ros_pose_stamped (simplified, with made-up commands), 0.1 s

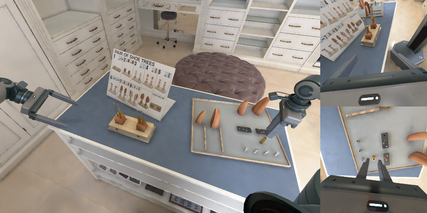R 341 -631 103, 0 0 -100, 69 -73 0, 33. L 720 219 134, -24 -75 -62, -95 30 0, 128. Base. Head -19 46. Camera 131 -28 680, 66 -23 -72, -33 -95 0
right_pose: {position: {x: 0.3412, y: -0.6308, z: 0.1031}, orientation: {x: -0.929, y: -0.370, z: -0.002, w: 0.000}}
right_gripper: {position: 0.0327}
left_pose: {position: {x: 0.7203, y: 0.2190, z: 0.1344}, orientation: {x: 0.531, y: -0.726, z: 0.257, w: 0.353}}
left_gripper: {position: 0.1280}
base: {forward: 0.0000, left: 0.0000, turn_left: 0.000}
head: {pan: -0.333, tilt: 0.801}

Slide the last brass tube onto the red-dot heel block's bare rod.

right_pose: {position: {x: 0.3382, y: -0.6357, z: 0.0983}, orientation: {x: -0.930, y: -0.369, z: -0.002, w: -0.001}}
left_pose: {position: {x: 0.7204, y: 0.2191, z: 0.1343}, orientation: {x: 0.531, y: -0.726, z: 0.257, w: 0.353}}
